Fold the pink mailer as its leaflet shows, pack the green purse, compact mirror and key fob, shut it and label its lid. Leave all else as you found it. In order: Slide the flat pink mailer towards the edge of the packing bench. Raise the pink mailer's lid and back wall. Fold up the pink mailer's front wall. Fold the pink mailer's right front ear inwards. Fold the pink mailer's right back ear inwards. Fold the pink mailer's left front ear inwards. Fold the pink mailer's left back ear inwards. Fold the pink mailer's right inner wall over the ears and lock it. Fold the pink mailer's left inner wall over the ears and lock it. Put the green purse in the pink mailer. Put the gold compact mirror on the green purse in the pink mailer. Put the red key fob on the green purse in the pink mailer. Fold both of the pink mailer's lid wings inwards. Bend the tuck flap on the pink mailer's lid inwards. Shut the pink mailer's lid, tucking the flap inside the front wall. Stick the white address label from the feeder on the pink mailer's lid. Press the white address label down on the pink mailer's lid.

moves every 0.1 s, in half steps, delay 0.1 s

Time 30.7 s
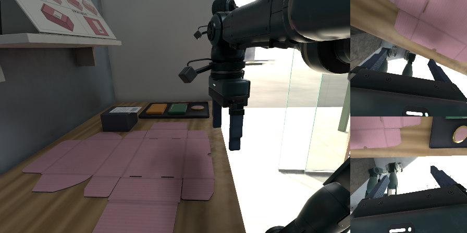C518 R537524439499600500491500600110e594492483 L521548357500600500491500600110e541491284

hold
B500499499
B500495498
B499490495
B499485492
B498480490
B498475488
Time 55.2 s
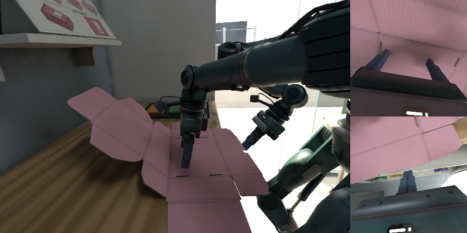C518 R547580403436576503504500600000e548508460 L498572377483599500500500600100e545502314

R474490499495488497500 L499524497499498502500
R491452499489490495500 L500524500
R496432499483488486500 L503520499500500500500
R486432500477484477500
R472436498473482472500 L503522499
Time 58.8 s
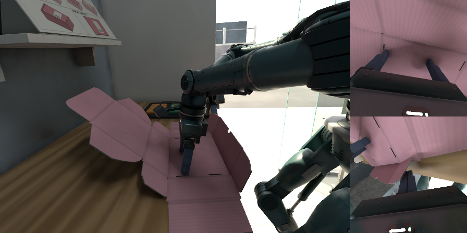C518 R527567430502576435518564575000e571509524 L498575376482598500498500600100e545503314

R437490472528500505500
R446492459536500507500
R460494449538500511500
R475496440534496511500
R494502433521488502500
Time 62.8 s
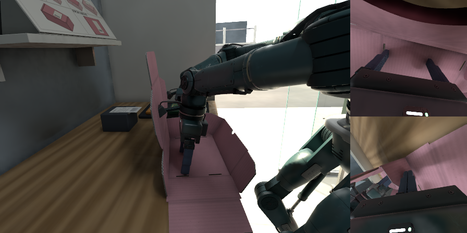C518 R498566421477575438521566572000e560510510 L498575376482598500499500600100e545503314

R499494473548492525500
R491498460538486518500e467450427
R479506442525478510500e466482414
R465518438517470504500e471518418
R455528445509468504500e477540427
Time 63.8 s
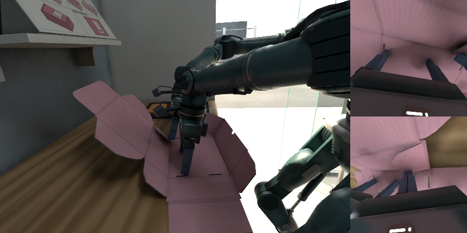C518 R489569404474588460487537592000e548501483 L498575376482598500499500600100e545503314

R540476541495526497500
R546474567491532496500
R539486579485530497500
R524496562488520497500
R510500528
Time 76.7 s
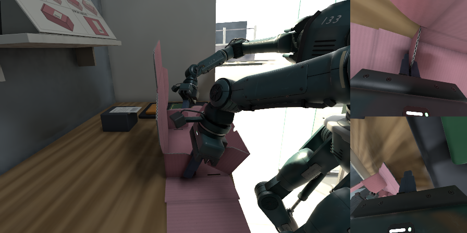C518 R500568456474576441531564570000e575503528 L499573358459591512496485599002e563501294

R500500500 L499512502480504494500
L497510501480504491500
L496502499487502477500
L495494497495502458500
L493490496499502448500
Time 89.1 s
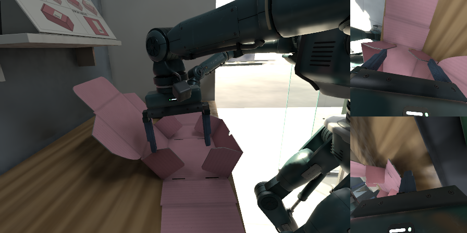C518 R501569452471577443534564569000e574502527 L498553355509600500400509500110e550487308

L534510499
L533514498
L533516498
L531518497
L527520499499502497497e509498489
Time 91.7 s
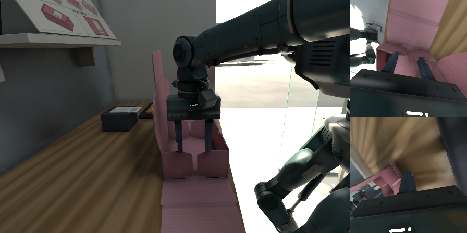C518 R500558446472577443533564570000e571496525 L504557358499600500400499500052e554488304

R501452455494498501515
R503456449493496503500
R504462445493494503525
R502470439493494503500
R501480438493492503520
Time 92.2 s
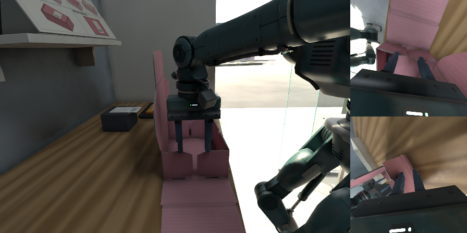C518 R501548435473574438529568568027e569493522 L504557358500600500400500500051e554488304

R501492433493492503500
R502504429494492501518
R501514426e467496456
R500522428499496502507
R497532436508484506500
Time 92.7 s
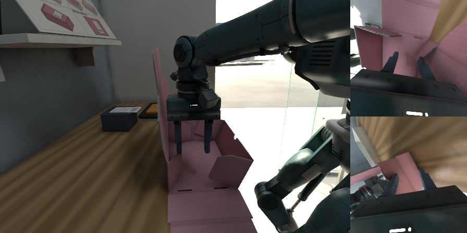C518 R502547419475570434525571566057e562493514 L504558358499600499400499499052e554488303

R492538458520472509500
R493528474529472510500
R497522483538478508500
R497514491542484509500
R497510493545488508497
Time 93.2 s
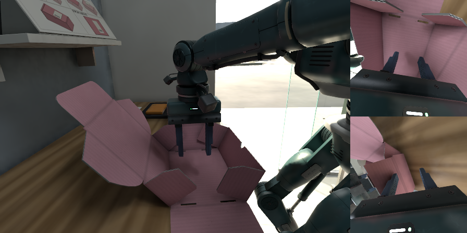C518 R501555409481585451503551586057e553489496 L504559358501600500400501500052e553489304

R498512496547492510500
R498514496545498511496
R497518501543502515500
R495524504540504520490e498460424
R497544508537506525500
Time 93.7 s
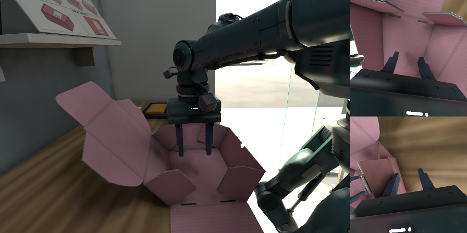C518 R500556409473595482498518598045e551480481 L504559358500600500400500500052e553489304

R497560508533506530500
R496548507522506522497
R497532508508504510493
R500528507
R500526507502500501489
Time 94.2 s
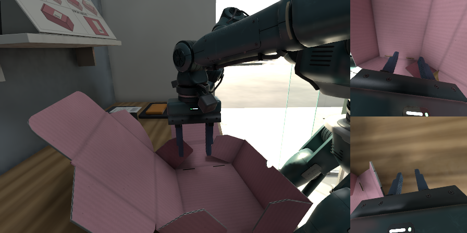C518 R499567411458591501502500600033e550477468 L504559358501600500400501500052e553489304

R501516506
R500506507500500500487
R499500509
R499500509500500500487
R500500507
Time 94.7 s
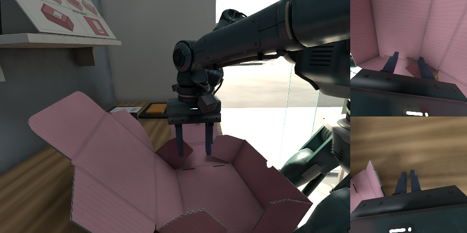C518 R499570413458591501502500600007e550479468 L504559358501600500400501500052e553489304

R500500507
R501500506
R501498503
hold
hold
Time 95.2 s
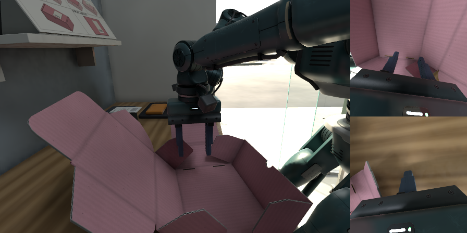C518 R499569414458591501501499600000e550478470 L504559358501600500400501500052e553489304

hold
R500508500 L500498500500500500508
R500516500 L500496500
R501520498
R501518498e495520504
R500516500e494524508
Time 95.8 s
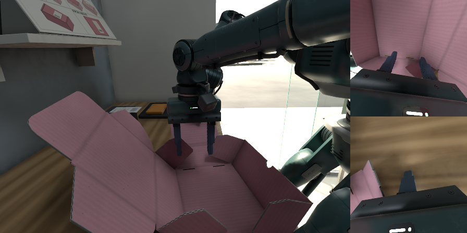C518 R499572414458591501502499600000e550480469 L504559358501600500400501500060e554489304

R499512502500500500513e496520509 L500500500
R499510502
R498510499
hold
hold
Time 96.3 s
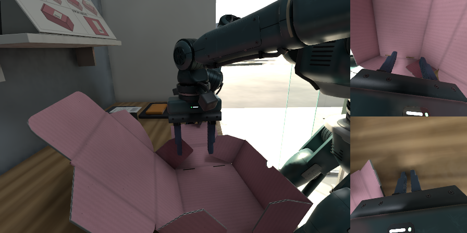C518 R499573415458591502502499600012e549483471 L504558358500600500400500500060e554489304

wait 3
R498504492497498501497
R498498492497498501495
R498494496500500500500
R500488500500500500495
R500486500500500500500
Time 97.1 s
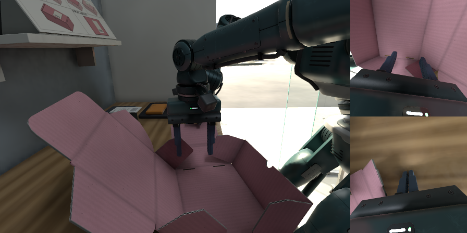C518 R499573414458591501501499600004e549483471 L504559358501600500400501500060e554489304

R500486500
R500490500
R500494500
R499496502
hold
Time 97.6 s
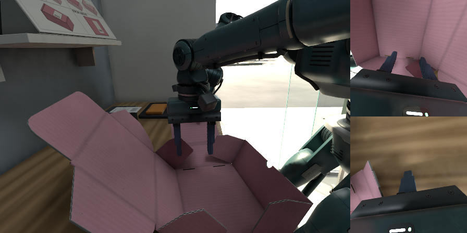C518 R499570414458591501501499600000e549481471 L504558358501600500400501500060e554489304

R500498500
hold
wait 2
R500508500 L500498500500500500504
R500516500
R500520500
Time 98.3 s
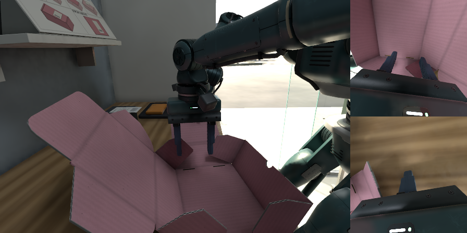C518 R499570414458591501501499600000e549481472 L504558358501600500400501500062e554489304

R500518500
R500516500
R500512500500500500513
R500510500
hold
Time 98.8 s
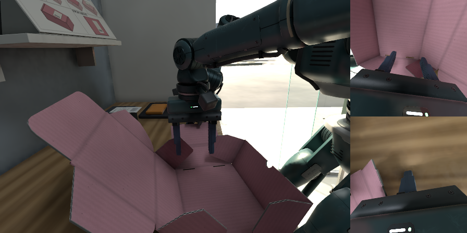C518 R499573415457590502502499600005e549483471 L504558358500600500400500500064e554489304

hold
hold
hold
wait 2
R501504491498500499497
R501498491498500499495
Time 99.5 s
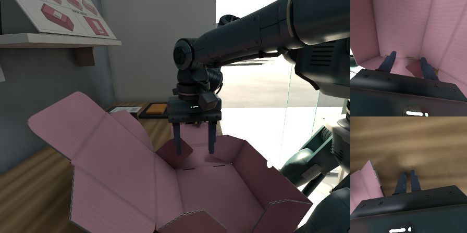C518 R499573415458591502502499600012e549483471 L504558358500600500400500500064e554489304

R499494494
R500488500499500502495
R499486502
R500486500
R500488500
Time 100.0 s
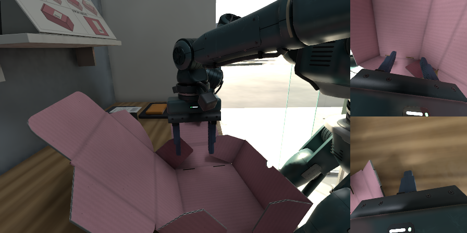C518 R499571414457590501502500600000e549482471 L504558358501600500400501500064e554489304

R500492500
R500494500
R500494500
hold
hold
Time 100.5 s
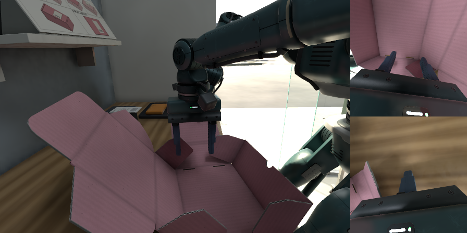C518 R499569414457590501502500600000e549481472 L504558358501600500400501500064e554489304

hold
R500510500
R500518500
R500522500
R500520500
R500518500
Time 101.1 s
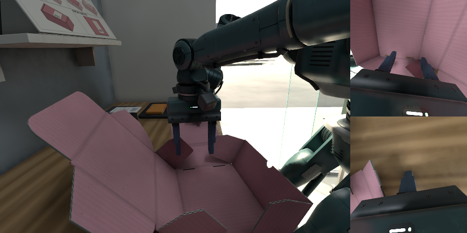C518 R499572414458591501502500600000e549482471 L504558358501600500400501500064e554489304

R500512500500500500513
R498510499
R498510499
hold
hold
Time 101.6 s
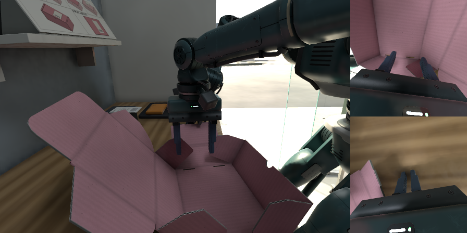C518 R499573415457590501502499600012e549483472 L504558358500600500400500500064e554489304

hold
hold
hold
R498488506 L519474486500500500497e519484482
R497468522497500498488 L543452476500500500497
R504460551485506497500 L566460477500496507500
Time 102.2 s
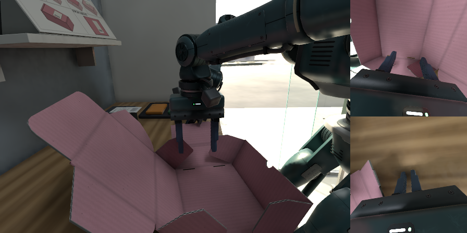C518 R499572416458591501502500600013e549483472 L507555356500600500400500500061e555488302

R518468570473512494500 L579484486499492512500
R523474581465516491500 L585502492499490516500
R521474579463516490500 L586510490499488516500
R521476579465516491500e554500616 L584520486499488516500
R521476579465518491500e562506609 L573528484498490513500
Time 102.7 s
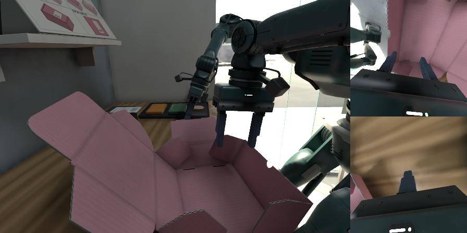C518 R503563435463591481514525596000e556478499 L528552353488599499401488492061e570489290

R521474579465518491500e570516605 L544538489500494507500
R520474581463516490500e577526600 L511548495
R520482581463516490500 L493554500
R520494578466516489500 L490550501500500500460
R515524568466516489500 L493530500500500500460e489498505
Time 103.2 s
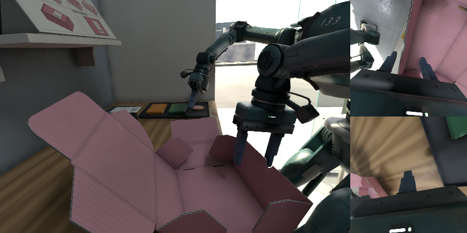C518 R509557458466583456533554577000e580486530 L535565351483599498402483488061e576494286

R510548553468514490500 L498512499500500500460
R504540529479510495500 L498500499500500500460
R501514510 L500500500500500500460
R500500500 L498500499500500500466
hold
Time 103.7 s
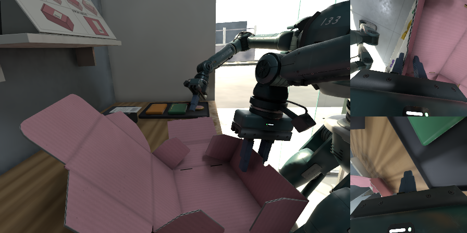C518 R510564465466577446540564565000e586495536 L534566351483599498402483488021e575494286

hold
hold
hold
L502498516500502500500
L502498530498504499500
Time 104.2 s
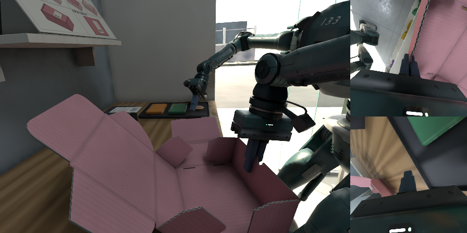C518 R510564465466577446540564565000e586494536 L534566351483599498402483488003e575494286

L501498542498506499500
L500500543500508500500
L498500549500508500500
L495500554501510498500
L491500559501510498500
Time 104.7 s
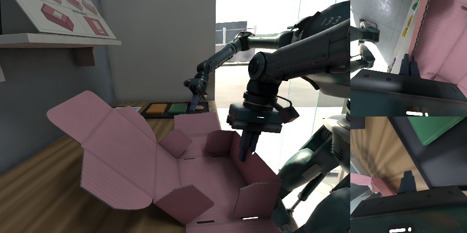C518 R510564465466577446540564565000e586494536 L534566363483599498402483494002e565492293

L490502561500510500500
L490502561500510500500e448486559
L489500560500512500500e454486558
L485500558500512500500
L486502556500510500500
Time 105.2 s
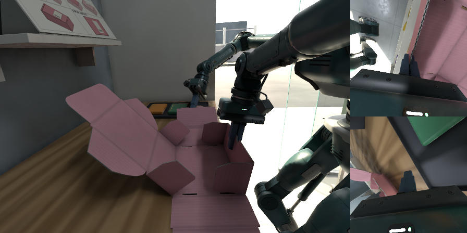C518 R510564465466577446540564565000e586494536 L530566381483599500402483504002e549489309

L485502550500508500500
L486500546500508500500
L486500539500506500500
L489502531499506502500
L496502517500504514500
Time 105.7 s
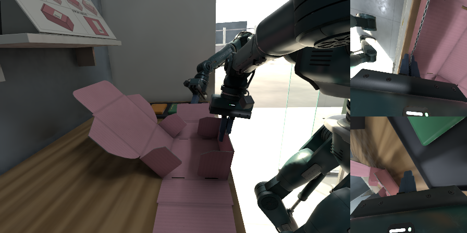C518 R510564465466577446540564565000e586494536 L527567391483599501402483510002e543489318

L505502503502502526522
L509502497502500533500
L511500498503500531500
L514484500502500518500
L518466498500500507500e504476498
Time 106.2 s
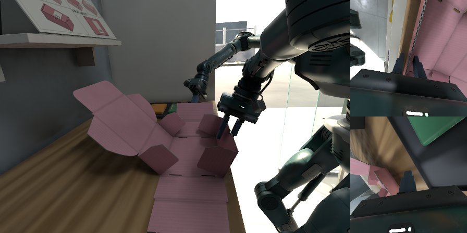C518 R510564465466577446540564565000e586495536 L529567392462592504408461511024e542490320

L519456496e508468496
R500500500 L514454493500500500521e512470489
L492448473498500492500
L467444449498500482540
L445450434498500474500
